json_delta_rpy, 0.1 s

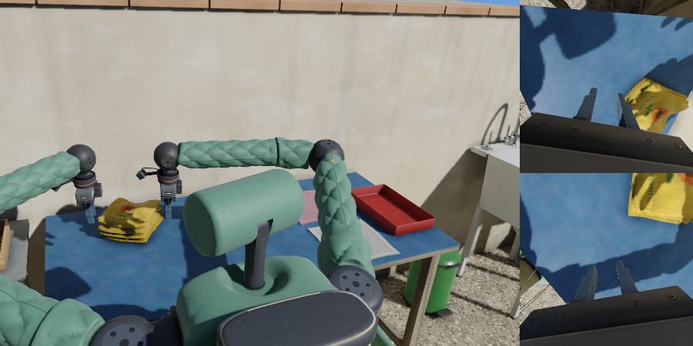R 731 37 997, 9 2 -100, 98 -17 8, 34. L 772 274 997, 8 -5 -100, 98 -17 8, 34. Base. Camera -551 281 1736, 83 -37 -41, -38 -92 5

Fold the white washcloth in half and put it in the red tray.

{"base": {"forward": 0.9, "left": -14.5, "turn_left": -0.1}}
